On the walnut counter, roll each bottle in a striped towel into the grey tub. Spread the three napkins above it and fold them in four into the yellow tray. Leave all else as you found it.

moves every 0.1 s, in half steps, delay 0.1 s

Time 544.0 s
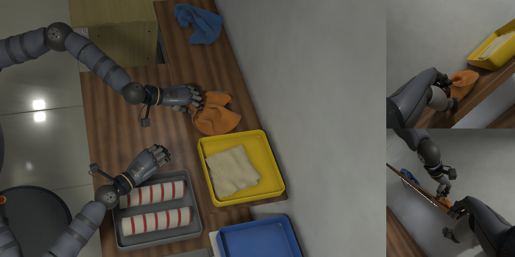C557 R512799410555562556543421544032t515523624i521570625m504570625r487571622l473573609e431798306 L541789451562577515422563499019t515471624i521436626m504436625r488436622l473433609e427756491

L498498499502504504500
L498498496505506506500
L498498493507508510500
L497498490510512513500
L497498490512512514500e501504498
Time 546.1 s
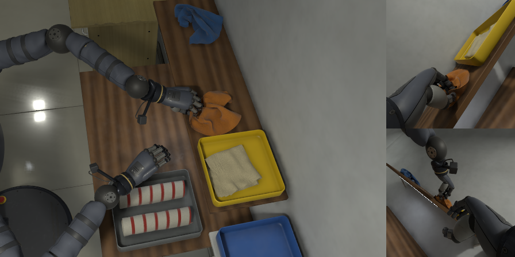C557 R512799410555562556543421544032t515523624i521570625m504570625r487571622l473573609e431798306 L539789448550585517414547519005t515463624i521444626m504443625r488443622l473441609e428758491

Lt501490497i500506498m500503499r500506500l500506500
Lt500497500i500504500m500503500r500504500l500503500
Lt500497501i500504501m500504501r500506499l500506500
Li500504500m500504501r500506499l500505500
Lt500496500i500507498m500505500l500505500
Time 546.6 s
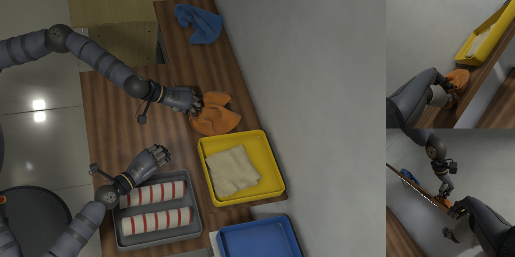C557 R512799410555562556543421544032t515523624i521570625m504570625r487571622l473573609e431798306 L539789448550585517414547519000t515461625i521447626m504446626r488450622l473447610e427758491

Lt500493499m500506499
Lt500493499m500506499
Lt501486495i499508497m500504498
Lt503475490i498514495m501507496
Lt504468485i497519492m501509495
hold
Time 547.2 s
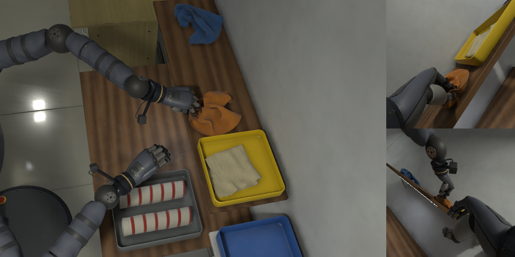C557 R512799410555562556543421544032t515523624i521570625m504570625r487571622l473573609e431798306 L539789448550585517414547519000t514459625i522448626m504450626r488453621l473451610e427758491

hold
Lt505470486
hold
hold
Lt506470486m502510495
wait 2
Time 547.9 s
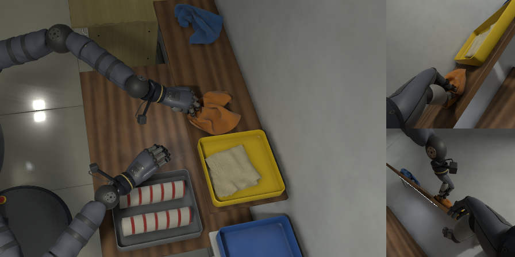C557 R512799410555562556543421544032t515523624i521570625m504570625r487571622l473573609e431798306 L539789448550585517414547519000t513457625i523450626m504449626r488453621l473451610e427758491

hold
hold
R496498499 L496498502503500500500
R493498500503500500500 L492494504503502500500
R487498500504500501500 L487486508504504498500
R482500501506500505500 L483480513504506498500
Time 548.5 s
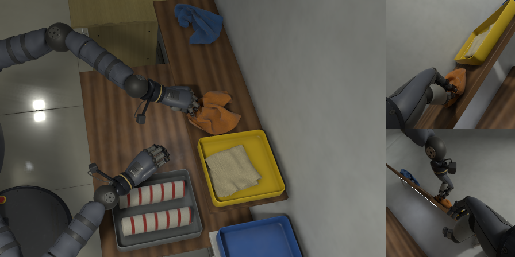C557 R511799410555561557543421543032t515523624i521570625m504570625r487571622l473573609e430799306 L538788449551584518414547521000t513457625i523450626m505449626r488453621l473451610e427757493

R474498501508500506500 L475474517507508498500
R468498503511500508500 L470468520510510497500
R465498507514502511500 L463466523514514498500
R464498508516502512500 L461468523516514499500
R465496514518502516500e492514497 L459472525517514497500
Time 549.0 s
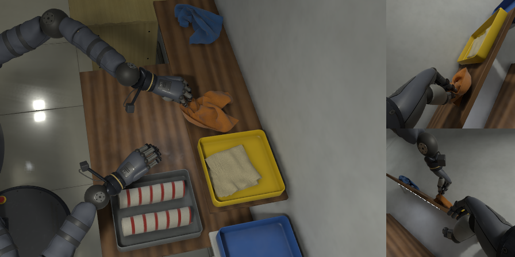C557 R503799412551558564550420534032t515523624i521570625m504570625r487571622l473573609e427804304 L530780454555581521418546534000t513457625i523450626m505449626r488453621l473451610e421750504

R465496517519502519500l500499500 L458476524518514499500
R469496519519504521500t500505500i500498500m500499500 L457480525521516498500e464470538
R469496522521506523500t500499500i500501500m501500500 L455482524523516499500
R469496525522506524500t500499500i500500501m501500500 L455484521523516499500
R468498526521504525500t500499500i500500501m499500500r500499500 L455486521523516499500
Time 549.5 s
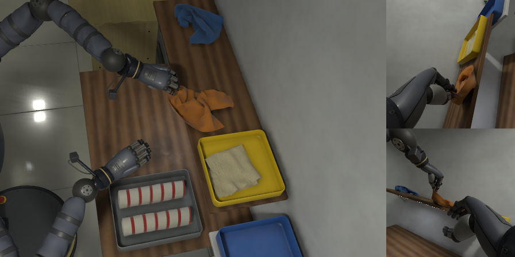C557 R494797417542555572566427517032t515524624i521571626m505570625r487571622l473572609e427809306 L518774460560575528425539553000t513457625i523450626m505449626r488453621l473451610e411743514

R471496526521504525500i500499500m499500500 L455486524524516498500
R471496526521504525500 L455486524524516498500
R468496526522504524500 L453486523523514499500
R468498526522506524500m500499500 L453488523523514499500e458478526
R470496527521506523500 L455492521524514498500
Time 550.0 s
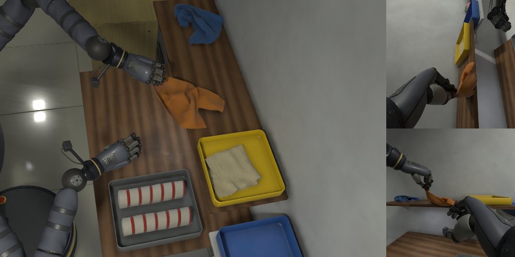C557 R485796424533548581582442500030t515524624i521570626m504570625r487570622l473572609e430816312 L506770467566567535435527570000t513457625i523450626m505449626r488453621l473451610e401739523

R470496530519504524500 L455494521522514497500
R472494534519504524500 L453500523521512495500
R473494537519504521500 L453502523519512494500
R473494540519504521500 L452508522518512493500
R473494540519504521500e524530558 L453510520517510490500
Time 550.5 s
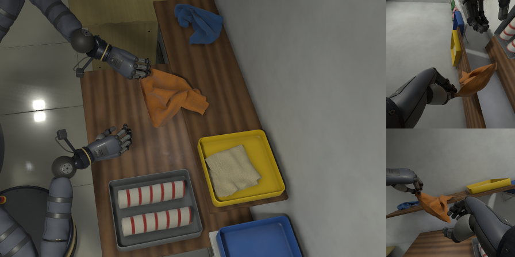C557 R478795434528539588592462488030t515524624i521570626m504569625r487570622l473572609e436825324 L494770473573556538445516582000t513457625i523450626m505449626r488453621l473451610e390738532

R475494541519504521500e524528562 L453514520517510490500
R475494541517504520500e522528568 L453514520518510493500
R475494541517506520500e519530571 L453512520519510491500
R472494541519504521500e515528573 L455512521517510490500
R473496540517504520500e513524570 L456512522516510492500
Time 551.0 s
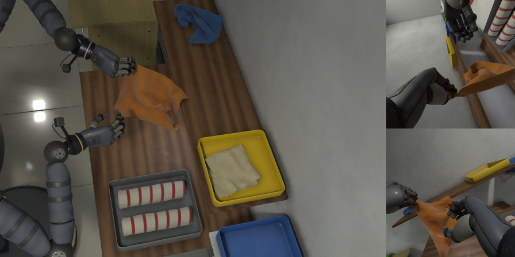C557 R471793445525528593596484479030t515524624i521570626m504569625r487570622l473572609e441833342 L482773478581543539454507588000t513457624i523450626m505449626r488453621l473451610e380742541

R478496536514504518500 L460510518515508493500
R481496529512504514500 L468508513512506494500
R486498519510502513500 L476508509509506494500
R490498513507500508500 L484504508507504498500
R496498509505500504500 L489502504
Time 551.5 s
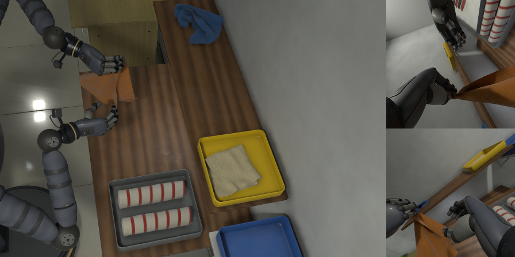C557 R466792451524522595597498476030t515524624i521570626m504569625r487570622l473572609e443837354 L474774482586535538459501591000t513457624i523450626m505449626r488453621l473451610e374745546

L494500501503500500500
hold
L501500498
hold
hold
